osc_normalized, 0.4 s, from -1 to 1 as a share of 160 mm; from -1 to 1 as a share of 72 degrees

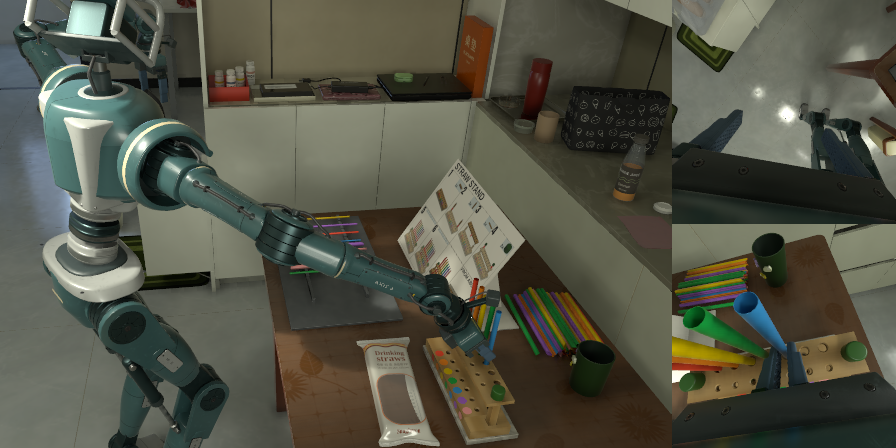R 427 -780 896, 55 -32 -77, -49 -87 1, 10. L 353 440 1096, 0 0 -100, 0 -100 0, 110. Base. Camera -463 -1267 1766, 58 63 -52, 75 -66 4

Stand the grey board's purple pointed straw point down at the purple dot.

[-0.028, 0.019, 0.005, 0.000, 0.000, 0.000, 0.75, 0.000, 0.000, 0.000, 0.000, 0.000, 0.000, -1.00, 0.000, 0.000, 0.000]
